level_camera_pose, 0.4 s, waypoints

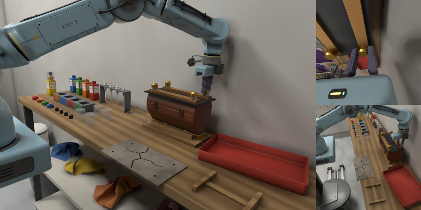R 190 162 794, -1 100 1, 61 0 79, 24. Base. Camera 350, 1 28 96, 100 -5 0
R548541449499600501561500579024 B500500500

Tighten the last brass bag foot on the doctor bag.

R549541448500600501580500561000
